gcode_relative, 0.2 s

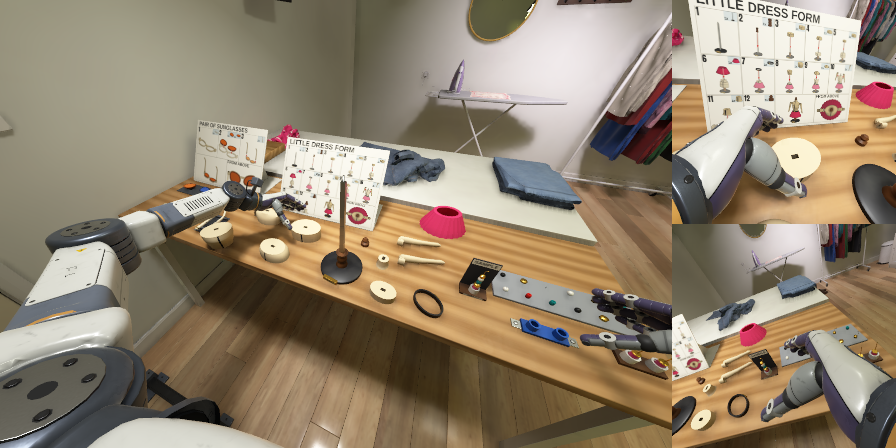R 479 -292 215, 35 74 -57, 90 -43 0, 96, tips 15 -12 123, 21 106 124, 4 106 125, -13 107 122, -28 104 102. L 655 416 89, 13 -69 -71, -99 -13 -5, 96, tips 15 12 123, 21 -106 124, 4 -106 125, -13 -106 122, -28 -101 104. Base. Head 23 39. Camera 129 35 573, 71 31 -64, 40 -92 0

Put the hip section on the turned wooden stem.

T2 G91 G1 X2.3 Y2.1 Z-2.7 A-0.1 B-0.2 C-0.6 S96.0
